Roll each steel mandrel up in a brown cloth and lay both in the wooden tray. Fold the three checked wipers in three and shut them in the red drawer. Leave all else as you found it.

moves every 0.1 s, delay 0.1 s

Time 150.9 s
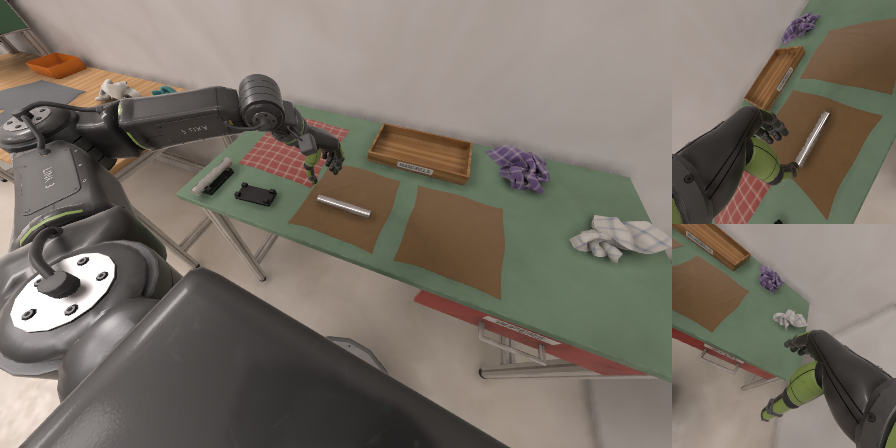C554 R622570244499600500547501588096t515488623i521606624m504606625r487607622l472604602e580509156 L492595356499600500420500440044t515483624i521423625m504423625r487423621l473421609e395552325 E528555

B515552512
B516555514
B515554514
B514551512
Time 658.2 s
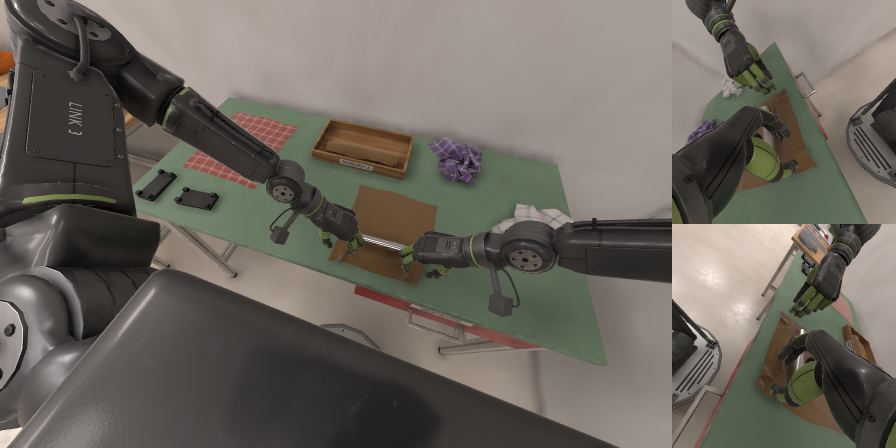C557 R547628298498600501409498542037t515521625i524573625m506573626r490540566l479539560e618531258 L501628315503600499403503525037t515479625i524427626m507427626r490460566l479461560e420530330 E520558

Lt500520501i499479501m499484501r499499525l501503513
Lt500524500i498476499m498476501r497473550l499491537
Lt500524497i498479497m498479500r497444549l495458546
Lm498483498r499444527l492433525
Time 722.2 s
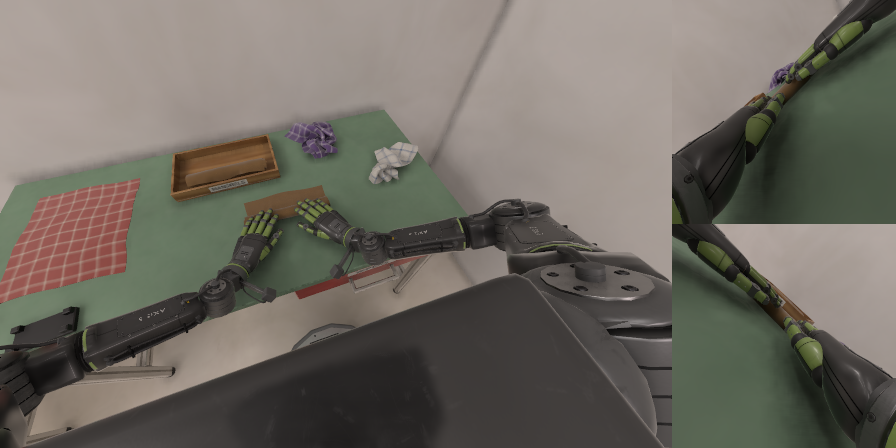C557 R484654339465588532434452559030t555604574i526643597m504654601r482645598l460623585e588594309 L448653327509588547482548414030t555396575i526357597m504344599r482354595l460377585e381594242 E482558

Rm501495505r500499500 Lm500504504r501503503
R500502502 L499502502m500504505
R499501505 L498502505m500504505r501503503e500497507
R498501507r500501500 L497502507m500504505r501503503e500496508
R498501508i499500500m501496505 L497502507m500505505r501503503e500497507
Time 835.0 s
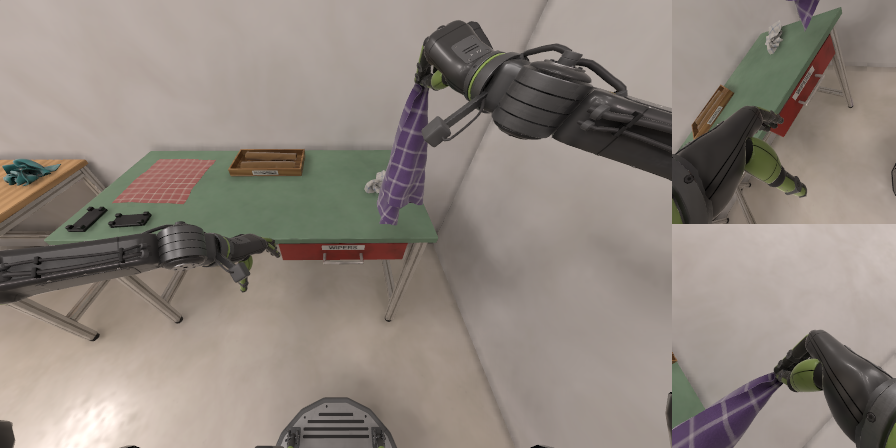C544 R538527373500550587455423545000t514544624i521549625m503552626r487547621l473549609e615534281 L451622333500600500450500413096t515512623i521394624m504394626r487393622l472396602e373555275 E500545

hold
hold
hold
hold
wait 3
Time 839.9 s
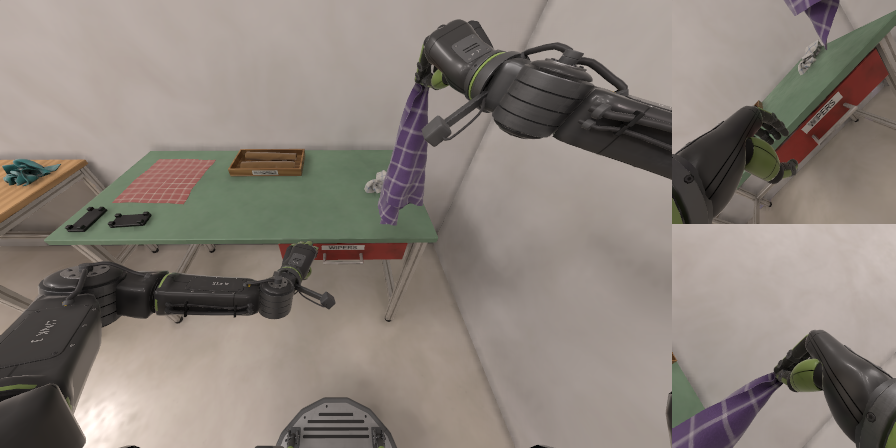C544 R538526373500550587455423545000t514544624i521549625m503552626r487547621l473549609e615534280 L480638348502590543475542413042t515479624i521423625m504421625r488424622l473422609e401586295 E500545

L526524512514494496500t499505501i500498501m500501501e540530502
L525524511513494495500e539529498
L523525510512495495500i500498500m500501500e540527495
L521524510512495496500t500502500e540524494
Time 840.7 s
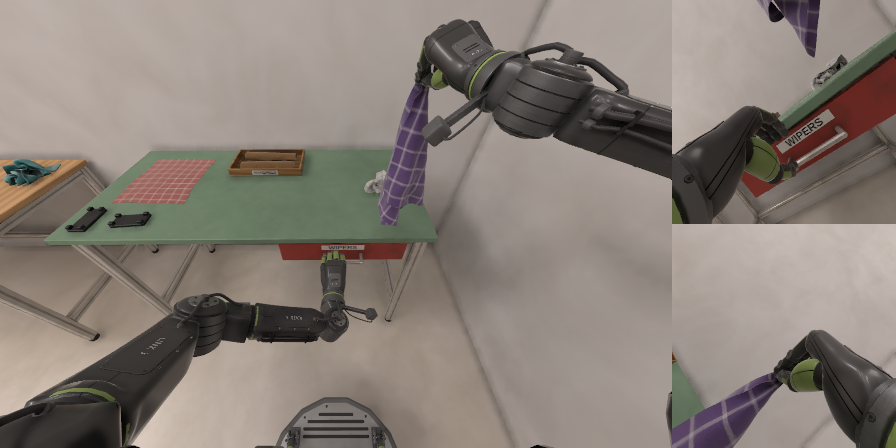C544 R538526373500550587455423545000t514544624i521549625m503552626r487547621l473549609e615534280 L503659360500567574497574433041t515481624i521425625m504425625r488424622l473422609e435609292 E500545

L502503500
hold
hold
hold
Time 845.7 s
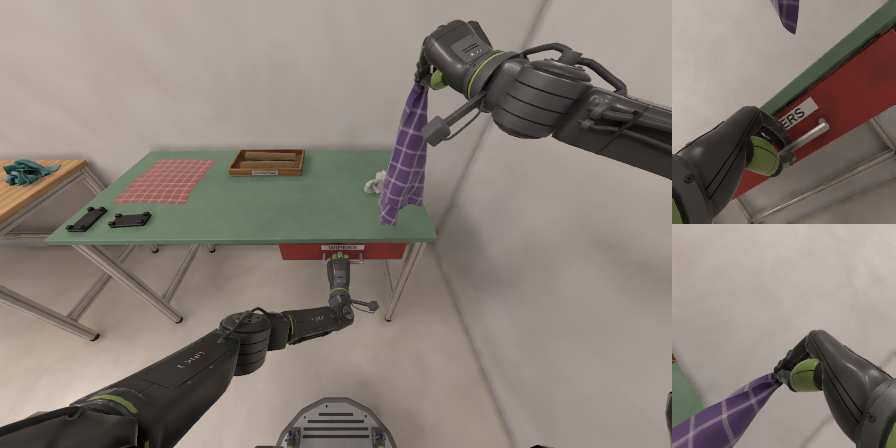C544 R538526373500550587455423545000t514544624i521549625m503552626r487547621l473549609e614534281 L506671373500564577499577436011t515467624i521441625m504441625r488443621l473444609e454613287 E500545

L499500489i500502500
L500500484t500494499e490508492
L500500481t500497499m500504498e489509490
L500500478t500497499i499504499
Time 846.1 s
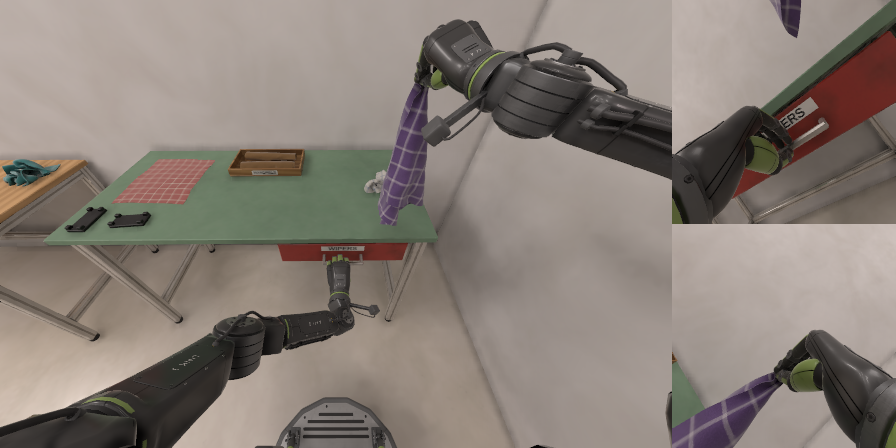C544 R538526373500550586455423545000t514544624i521549625m503552626r487547621l473549609e614534280 L506671369500564577499577436005t516460622i521440625m504439626r488443622l473444609e451615285 E500545

L500500477t500497499m501506498
L499500477t500499500
L499500478t500501501i500501500m500504499
L499499479t500500501i500501500m500502500l500501500
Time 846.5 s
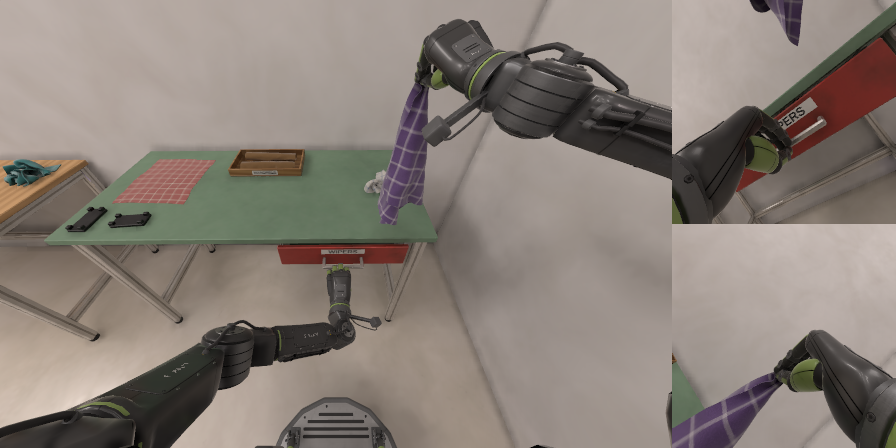C544 R538526372500550587455423544000t514544624i521549625m503552626r487547621l473549609e614534281 L506671361500564577499577436000t516457622i520444624m504443625r488444621l473444609e446618283 E500545

L500499480t499503502i501502501m500503501r500504500l500503500
L500499481t499501502i501503501m500504501
L499499488t499499501i500504500m500504500r500504500l500502500
Lt500497501i500504500
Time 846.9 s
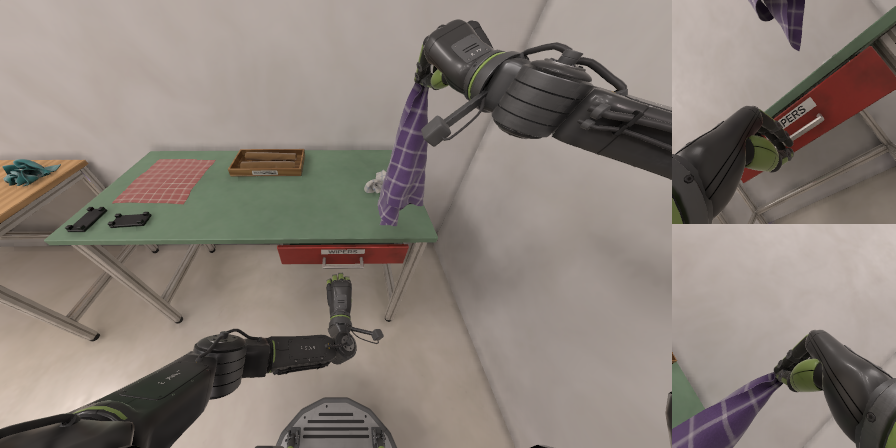C544 R538526373500550587455423545000t514544624i521549625m503552626r487547621l473549609e614534281 L506672352500564577499577436000t515460624i521446626m504447626r488447621l473447609e442620279 E500545

Lt501491497i499506498m500503499
Lt501488495i499510496m500505498
Lt507483493i500499500m500503499
Lt526477490i503470503m499482506r498490503l499498500
Lt540466479i504435492m498447506r496461505l492483502
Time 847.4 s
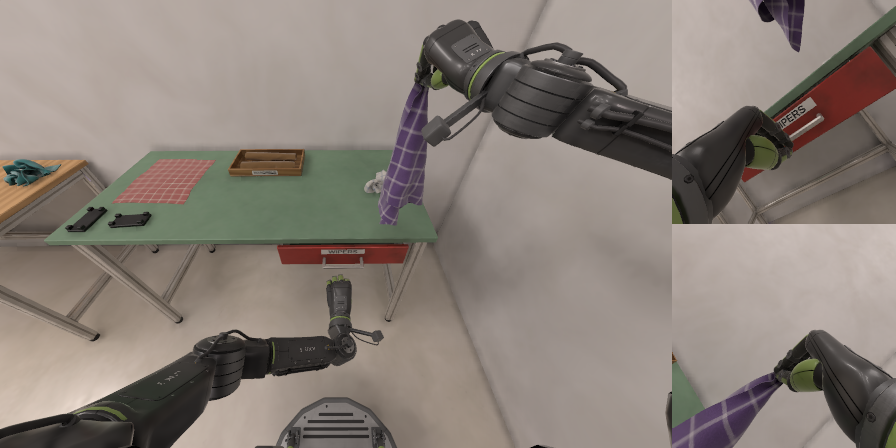C544 R538526373500550587455423545000t514544624i521549625m503552626r487547621l473549609e614534281 L506672351500564577499577436000t514457624i521449625m504450625r488449621l473447609e442620279 E500545

Lt538463469i506423474m500416490r495432494l485460497
Lt518464464i503445473m501425476r497429479l487444484
Lt504472469m502456476r500452476l495454478
Lt502486480m501484488r501480486l496476483
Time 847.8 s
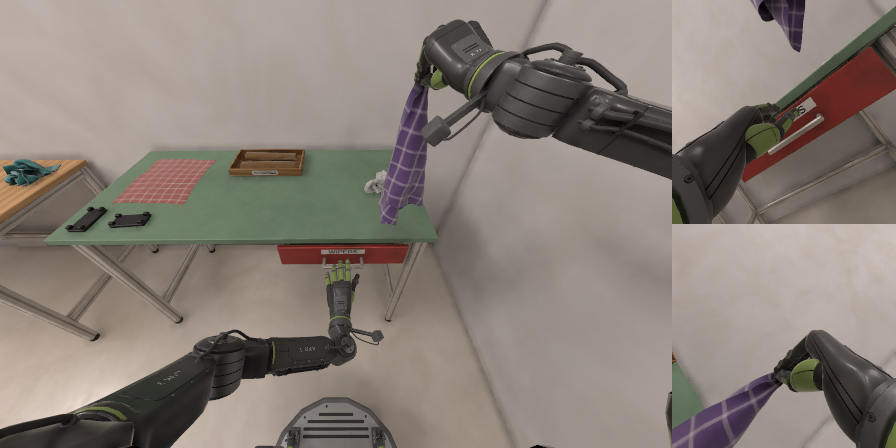C544 R538526373500550587455423545000t514544624i521549625m503552626r487547621l473549609e614534281 L506672351500564577500577436031t562413592i527366607m503368620r482381618l458406606e442620279 E500545

Lt499495493i499503502m501497498r500493494l500492492
Lt500501501i498522511m500513508r500504503l500498498
Lt501503505i497544510m500538513r502524511l504510506
Lt503505505i498545501m500553504r503546509l508530510
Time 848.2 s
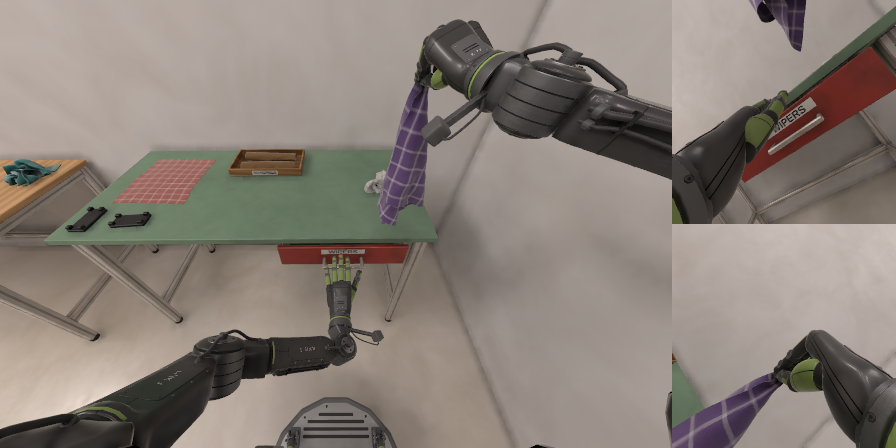C544 R538526373500550587455423545000t514544624i521549625m503552626r487547621l473549609e614534281 L506672351500564577500577436025t562398573i526364604m504353609r483361603l457382590e442620279 E500545

Lt502505504i499532493m501542495r503548498l509538504
Lm501522493r502533491l507534494
Lm500507497l503519493
Li500503498m500504497
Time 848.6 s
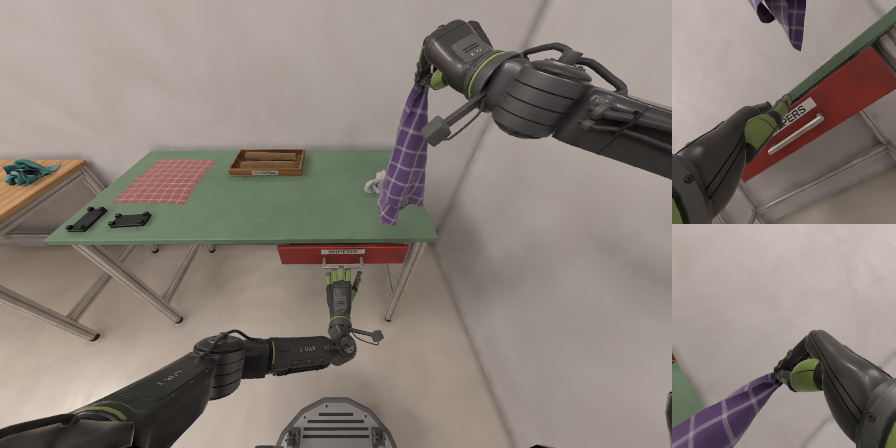C544 R538526373500550587455423545000t514544624i521549625m503552626r487547621l473549609e614534281 L506672351500564577500577436000t564404579i524415607m505410615r486413610l466418598e442620279 E500545

Ll500503499
hold
hold
R498501498 L499501499
R498507498e500509500 L499507499e500508500
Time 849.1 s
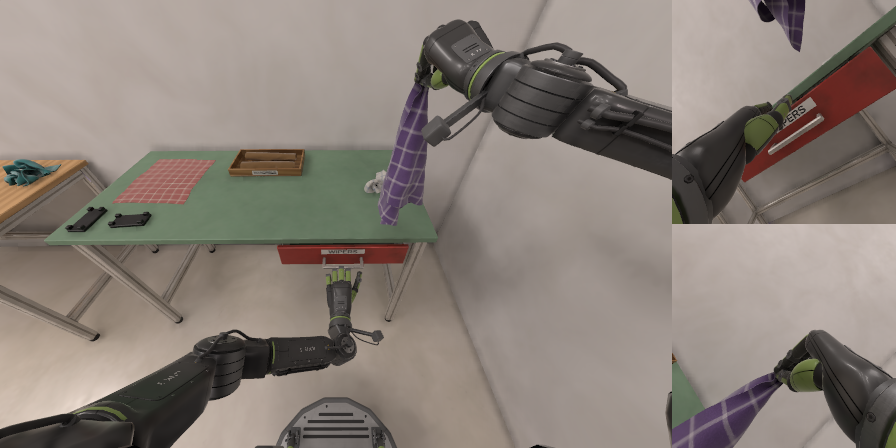C544 R538526373500550587455423545000t514544624i521549625m503552626r487547621l473549609e614534281 L506672351500564577500577436000t564405580i523420605m505416611r487421606l468431592e442620279 E500545

R499514499e500516500 L499514499e500516501
R500517499e500519500 L499517499e499520501
R499511499e500515500 L499512499e500515501
R498505499 L499505499e500507500
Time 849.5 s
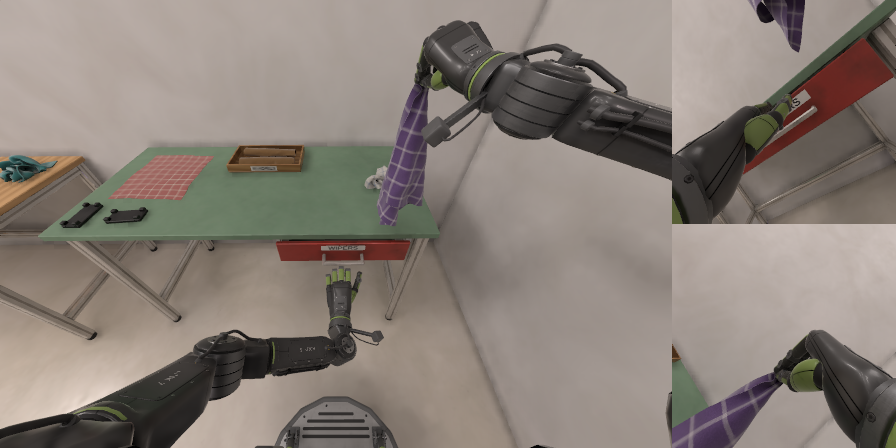C544 R538526373500550586455423545000t514544624i521549625m503552626r487547621l473549609e614533281 L506672351500564577499577436000t564405580i523420605m505416611r487421606l468431592e442619279 E500545

hold
hold
hold
R499499498
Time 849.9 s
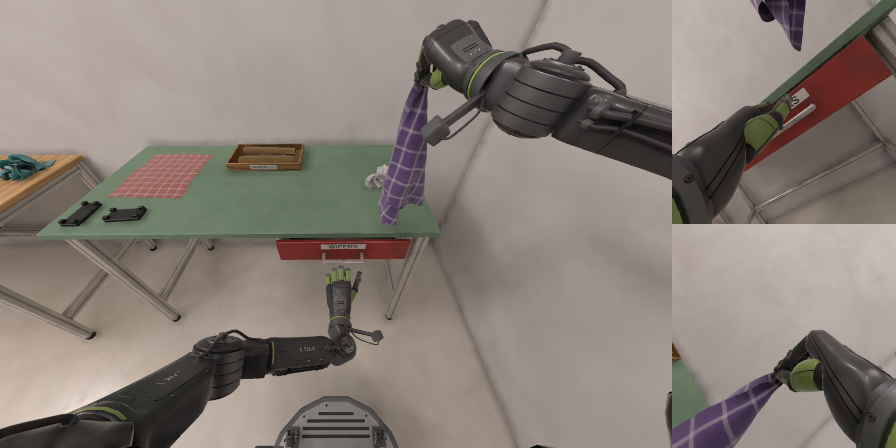C544 R538526373500550587455423545000t514544624i521549625m503552626r487547621l473549609e614534281 L506671351500564577500577436000t564405580i523420605m505416611r487421606l468431592e442620279 E500545

hold
L500498502501502500500
L500496505503504500500
L499495508504506499500
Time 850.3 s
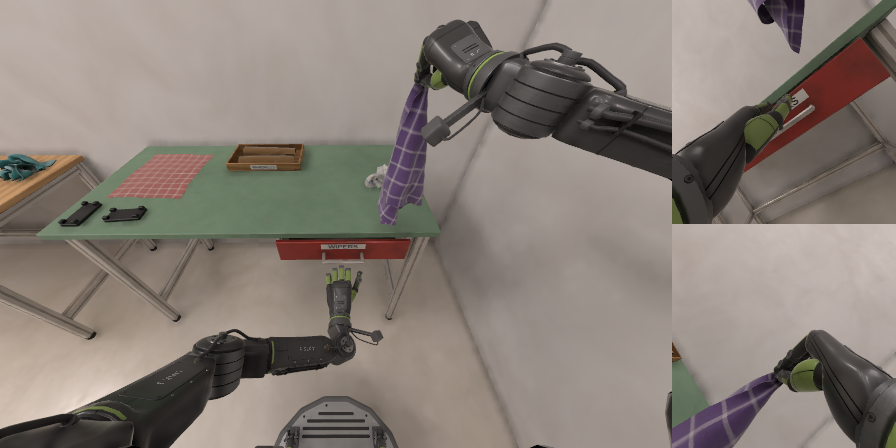C544 R538526373500550587455423545000t514544624i521549625m503552626r487547621l473549609e614534281 L506671352502563577498577437000t564405580i523420605m505416611r487421606l468431592e442620279 E500545

L499495509504507499500
L499495510504507499500
L499495510505507499500
L499496511506508499500
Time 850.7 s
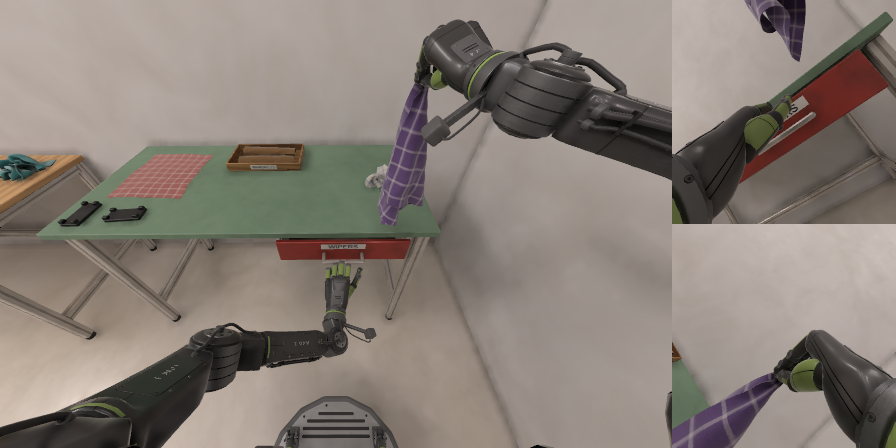C544 R538526373500550587455423545000t514544624i521549625m503552626r487547621l473549609e614534281 L507670356509559580494581441000t564405580i523420605m505416611r487421606l468431592e440618282 E500545

L499497512505508499500
L499499514503505500500
L500499516
L500499516
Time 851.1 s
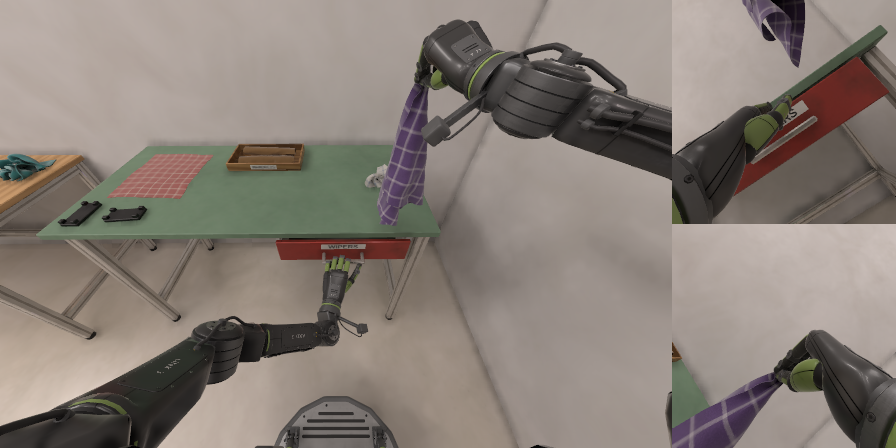C544 R538526373500550587455423545000t514544624i521549625m503552626r487547621l473549609e615534281 L507669363518553583488585448000t564405580i523420605m505416611r487421606l468431592e441617284 E500545

L499500515
L499501511
L498501506
L499504502
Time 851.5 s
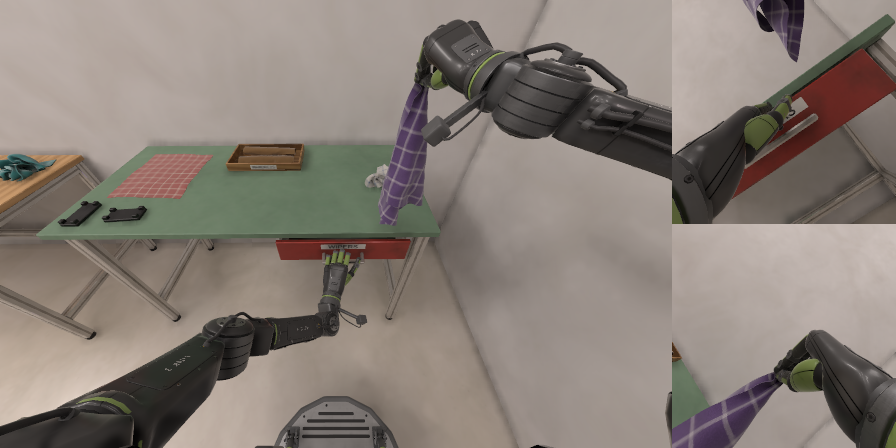C544 R538526373500550587455423545000t514544624i521549625m503552626r487547621l473549609e614534281 L507669368518553583488585448000t564405580i523420605m505416611r487421606l468431592e445615286 E500545

L499507500
L500510499
L499513499
L499516499l501503500
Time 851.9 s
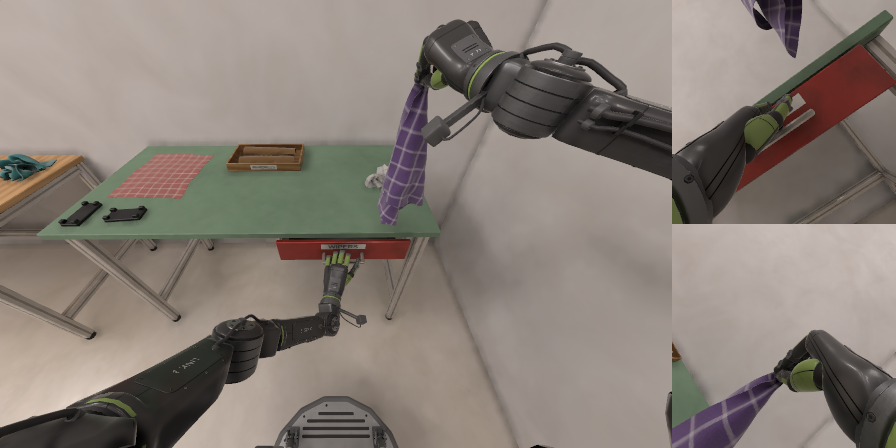C544 R538526373500550587455423544000t514544624i521549625m503552626r487547621l473549609e614534281 L507671370518552583488585449000t564405580i523420605m505416611r487421606l467429591e450616285 E500545

L498519499l501504500
L498518498i499504500
Li499505500r500502499l502509500
Lr500504499l502511500
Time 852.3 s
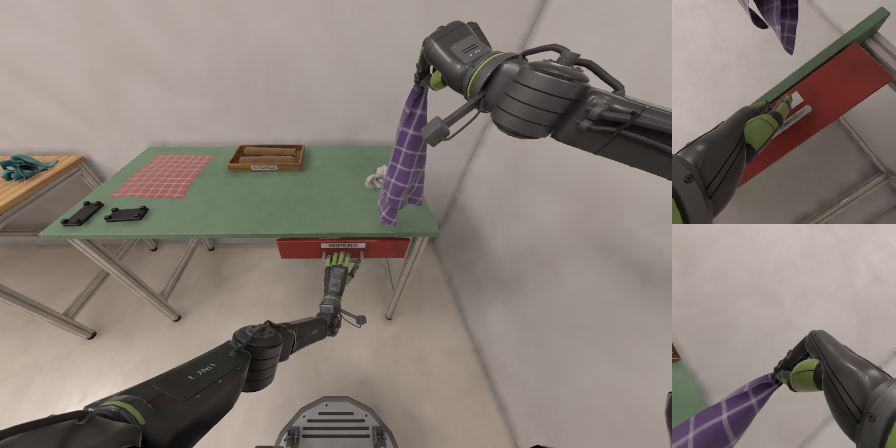C544 R538526373500550587455423544000t514544624i521549625m503552626r487547621l473549609e614534283 L507674372516550585487587452000t564405580i523413604m505415611r487419607l467422591e460616284 E500545

Li500507501l502512500
Li500508501l502513500
Li500509501r500505498l502515499
Li500510500l502516499
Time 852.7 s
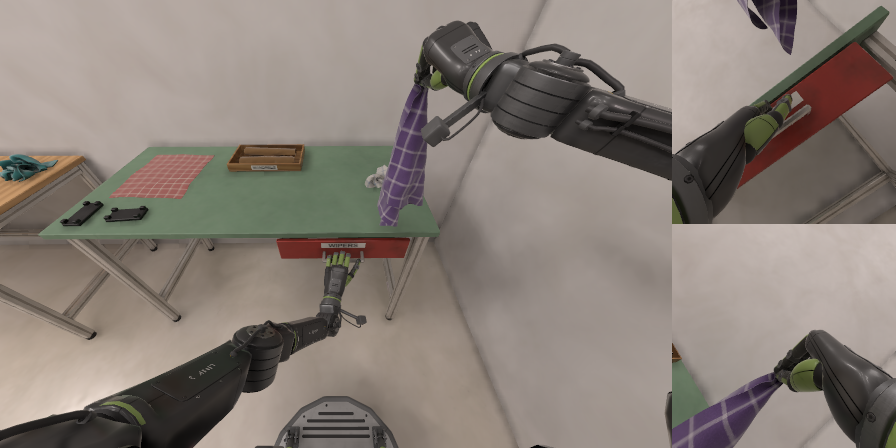C544 R538526373500550587455423544000t514544624i521549625m503552626r487547621l473549609e615534283 L507674372516550585487587452000t564405580i523413604m505415611r486420606l467422591e460616283 E500545

Li500511500l503516499
Li500512500l503517498
Li500513500r501504498l503517498
Li500513500l503518498
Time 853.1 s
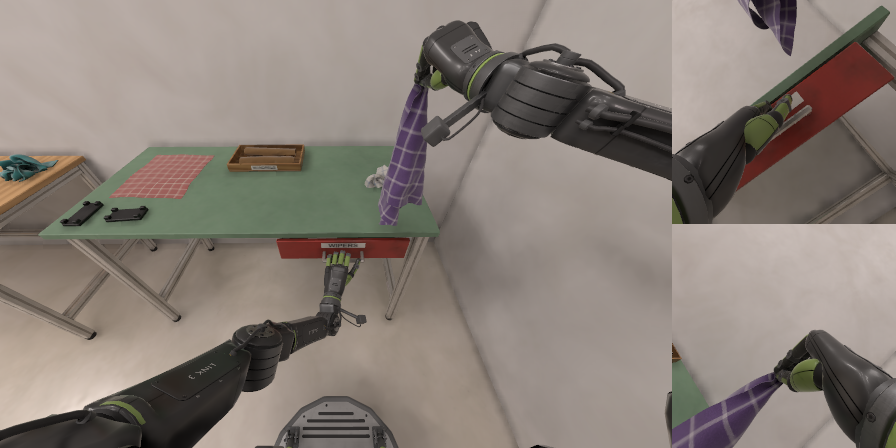C544 R538526373500550587455423544000t514544624i521549625m503552626r487547621l473549609e615534283 L507673372516550585487587452000t564405580i523415604m505415611r486421606l467424591e460616284 E500545

Li499514500l503518497
Li499514500l503518497
Ll503518497
Li499514500l503518496
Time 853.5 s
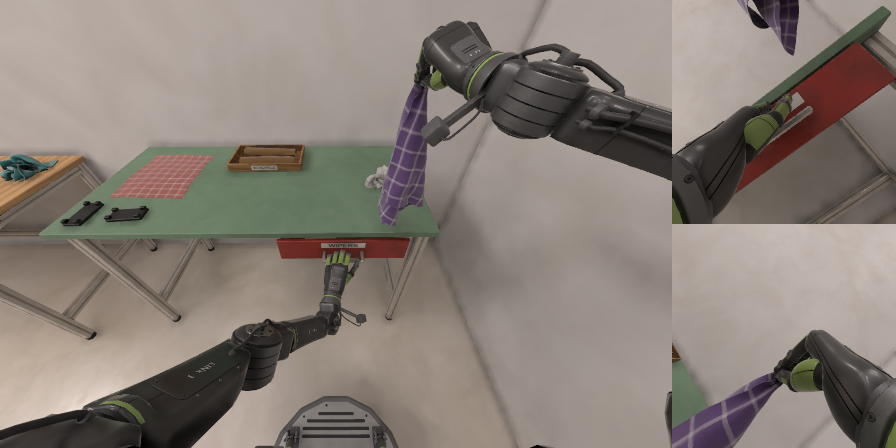C544 R538526373500550587455423544000t514544624i521549625m503552626r487547621l473549609e615534283 L507672373516549586487587452000t564405580i523418605m505415611r487423606l468427591e460616284 E500545

L499519493r500501499l503518496
Li499513499l503518496
Lr500500499l503518496
hold
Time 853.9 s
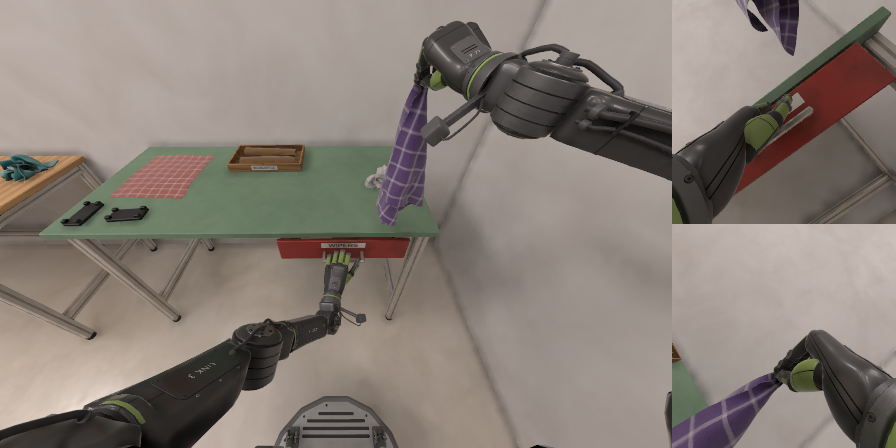C544 R538526374500550587455423544000t514544624i521549625m503552626r487547621l473549609e615534283 L507672373516549586486587453000t564405580i523419605m505415611r487423605l468428591e460616285 E500545

Lr500500499
Ll503518496
Lr500499500
hold
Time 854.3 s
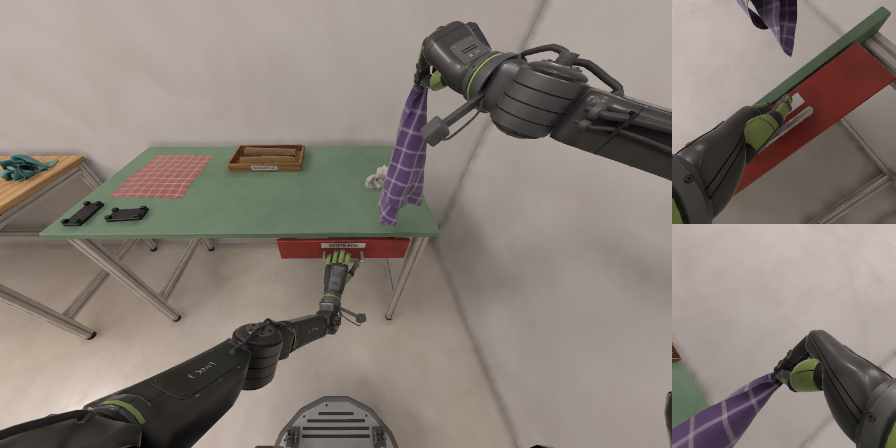C544 R538526374500550587455423544000t514544624i521549625m503552626r487547621l473549609e615534283 L507672373516549586486587453000t564405580i523419605m505415611r487423605l468428591e460616285 E500545

hold
Lr500500501
Ll503518495
Li499513499
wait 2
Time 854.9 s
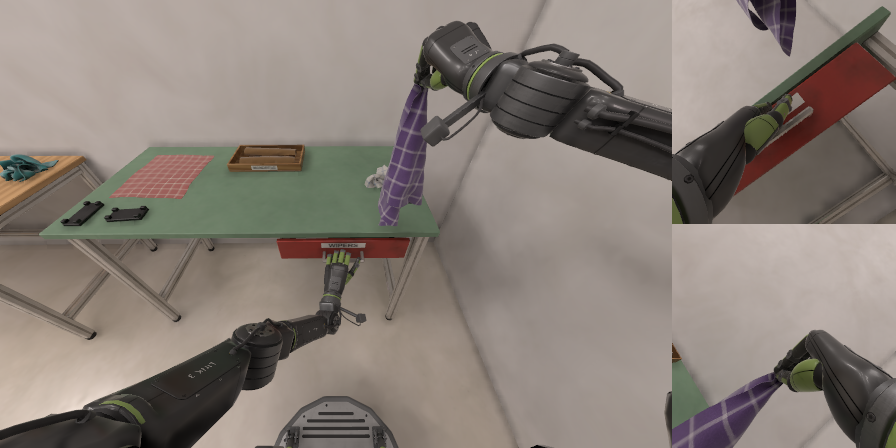C544 R538526374500550587455423544000t514544624i521549625m503552626r487547621l473549609e615534283 L507672373516549586486587453000t564405580i523419604m505415611r487422606l468428591e460616285 E500545

hold
hold
hold
hold
Li499513500
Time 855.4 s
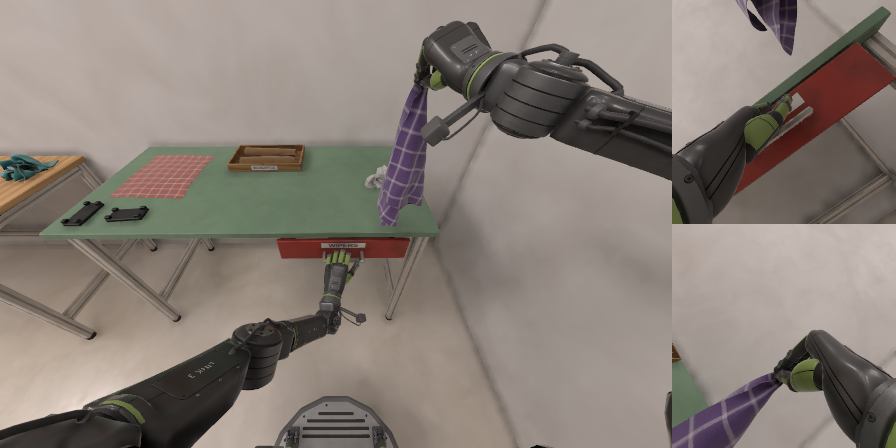C544 R538526374500550587455423544000t514544624i521549625m503552626r487547621l473549609e615534283 L507672373516549586486587453000t564405580i523419604m505415611r487422606l468428591e460616285 E500545

hold
hold
Ll503518495
hold
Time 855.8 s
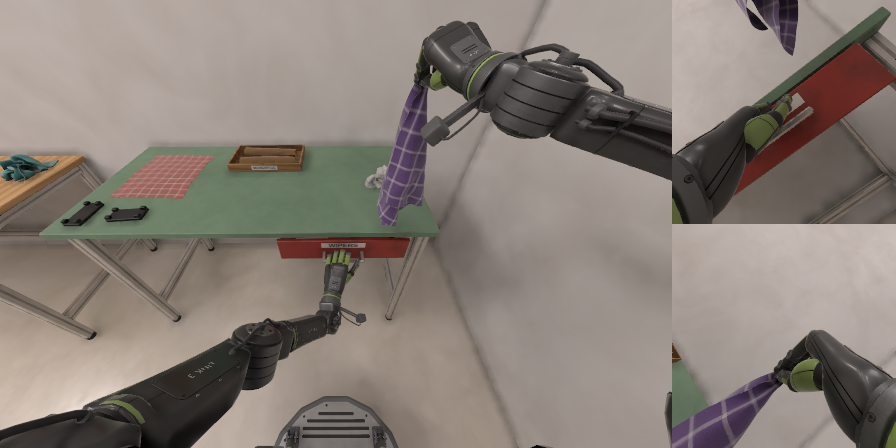C544 R538526374500550587455423544000t514544624i521549625m503552626r487547621l473549609e615534283 L507672373516549586486587453000t564405580i523419605m505415611r487422606l468428591e460616285 E500545

hold
hold
hold
hold
L499517492
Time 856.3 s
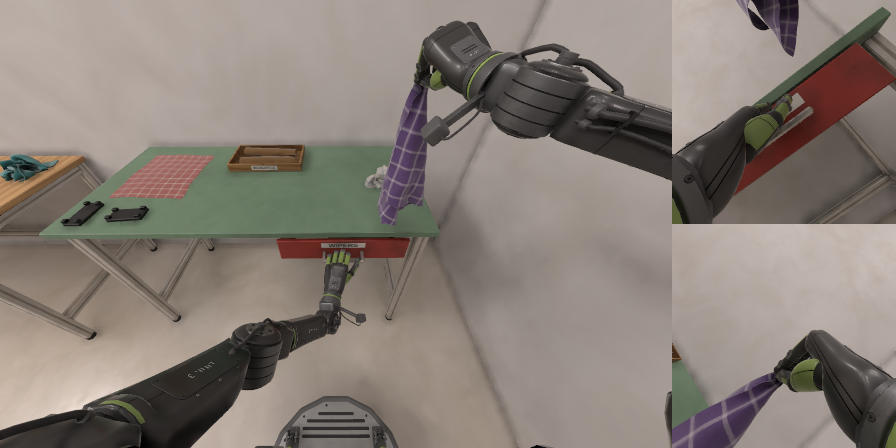C544 R538526374500550587455423544000t514544624i521549625m503552626r487547621l473549609e615534283 L507672373516549586486587453000t564405580i523419605m505415611r487422606l468428591e460616285 E500545

L499513492
L499511493i499512499l503518495e488507495
L499510494e494507492
L498510494e500505493
